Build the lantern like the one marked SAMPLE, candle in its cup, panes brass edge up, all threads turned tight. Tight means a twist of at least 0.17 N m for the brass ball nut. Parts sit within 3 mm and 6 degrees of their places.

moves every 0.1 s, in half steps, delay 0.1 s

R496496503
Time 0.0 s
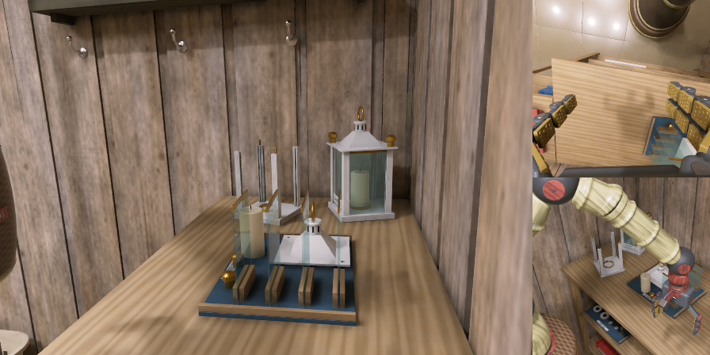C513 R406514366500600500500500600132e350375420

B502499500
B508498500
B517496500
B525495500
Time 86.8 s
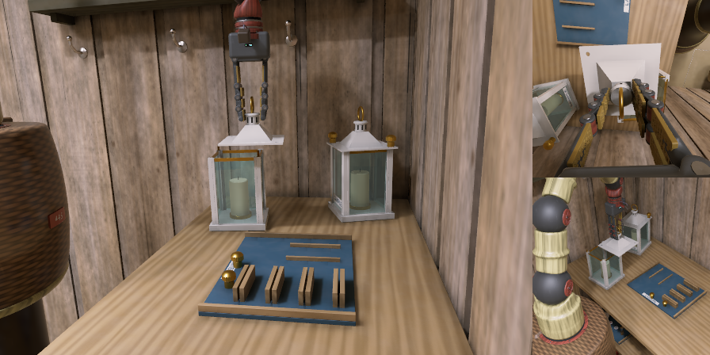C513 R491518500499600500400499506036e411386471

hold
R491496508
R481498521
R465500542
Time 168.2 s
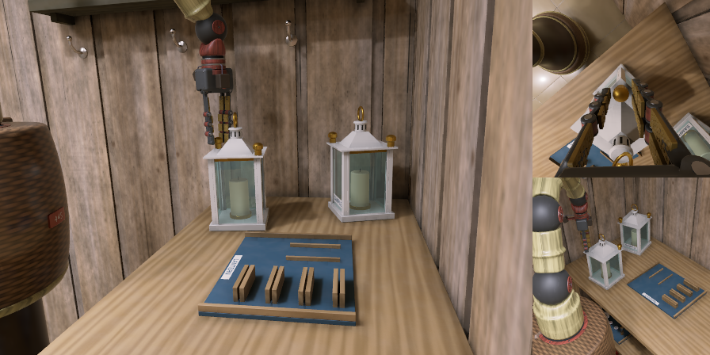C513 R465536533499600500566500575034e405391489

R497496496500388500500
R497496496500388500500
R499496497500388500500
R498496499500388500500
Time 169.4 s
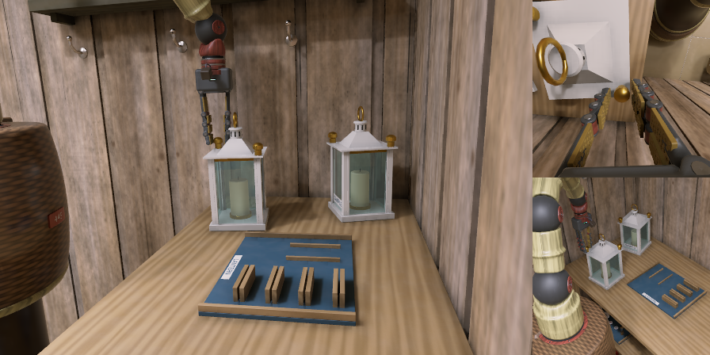C513 R465536533500600499400500497034e405391489

R497496498500388500500
R497496496500388500500
R497496496500390500500
R497496496500390500500
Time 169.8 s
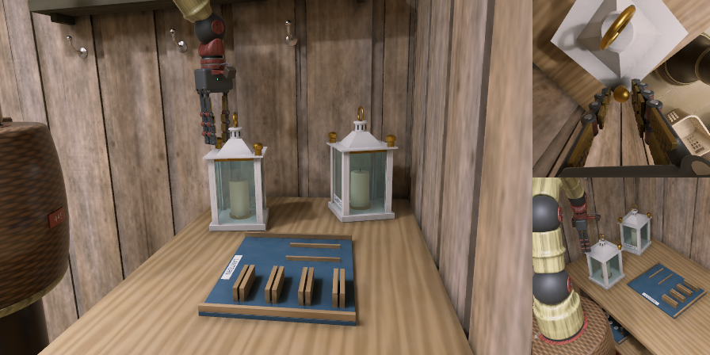C513 R465536532501600500431500428034e405391489

R498496499502388501500
R497496498500388500500
R497496498500392500482
R497496498500416500500
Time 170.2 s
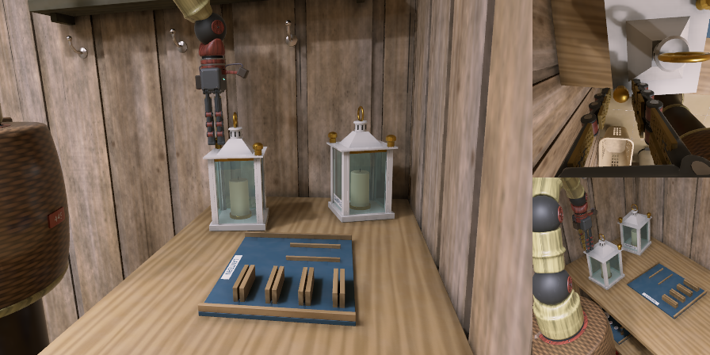C513 R465536532501600500500500400034e405391489

R498496499500442500500
R499496497500472500500
R497496496500490500500
Re516502509
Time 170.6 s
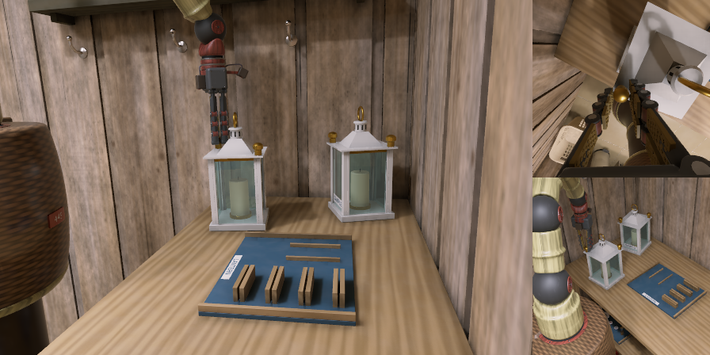C513 R465536533500600500535500406024e405391489

R497496496
hold
R497496496500500500500
R497496496500500500490
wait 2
R497496496500524500500
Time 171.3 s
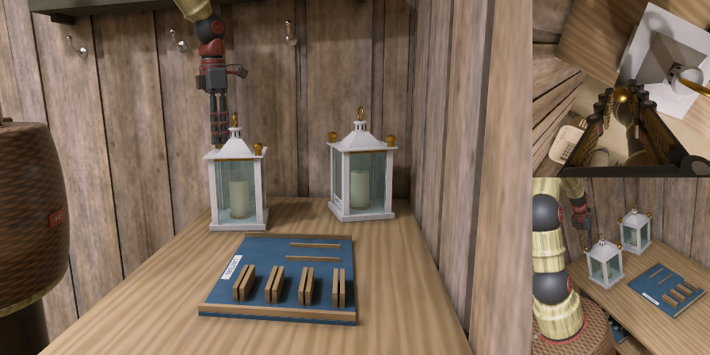C513 R465536533500600500535500406023e405391489

R497496496500550500500
R497496496500580500500
R497496496500600500500
R497496496500610500500
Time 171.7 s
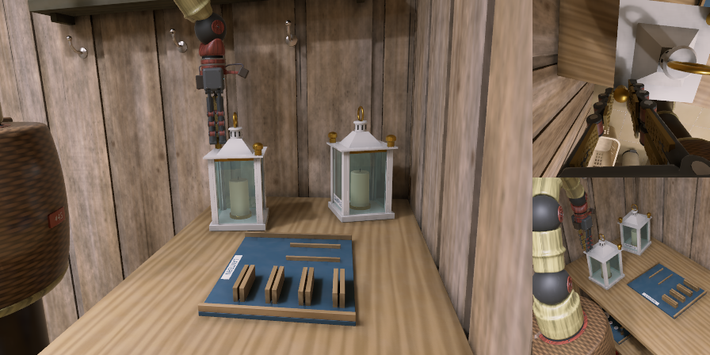C513 R465536533500600500498500400023e405391489

R497496496500612500500
R497496496500612500500
R497496498500612500500
R497496498500612500500
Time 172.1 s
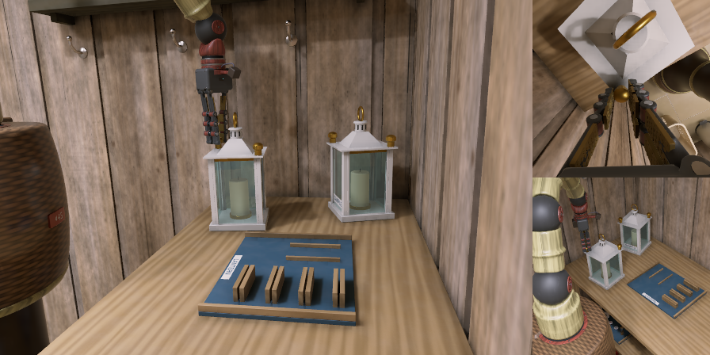C513 R465536532500600500428500430023e405391489

R497496498500612500500
R497496498498612499500
R497496498498612499500
R498496499500612500500
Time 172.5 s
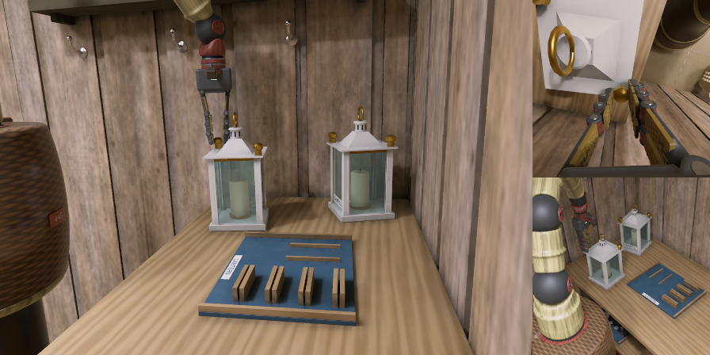C513 R465536532500600499400500500023e405391489

R498496499501612498500
R498496499501612498500
R498496499501612498500
R498496499501612498500
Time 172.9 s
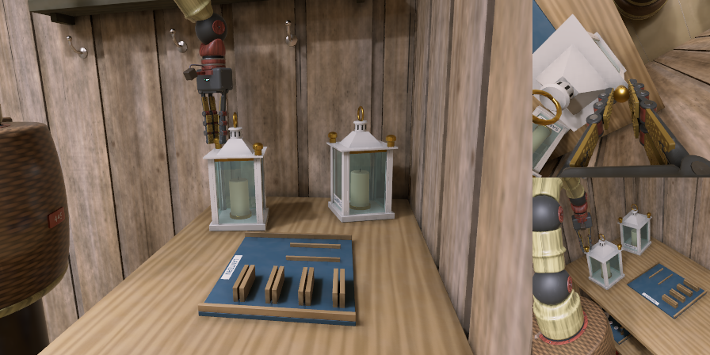C513 R465536532499600499429500570023e406391489

R498496499501612498500
R498496499500612500500
R498496499500612500500
R499496497498612499500
